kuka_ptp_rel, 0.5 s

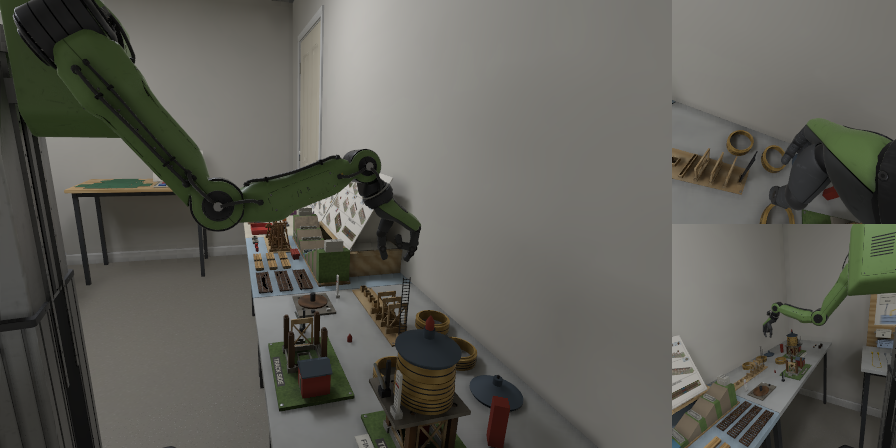R joints 31 7 78 -76 19, 646 -226 248, -3 10 -99, 94 -34 -6, 21, tips 15 22 124, 15 72 125, 6 43 74, -10 40 66. Torso joints 911. Base. Camera 228 -898 524, 36 90 -26, 93 -36 3

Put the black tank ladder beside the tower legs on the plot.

PTP_REL {A1 7.51, A2 -3.07, A3 -8.93, A4 5.84, A5 -13.22}
GRIP(21.2)
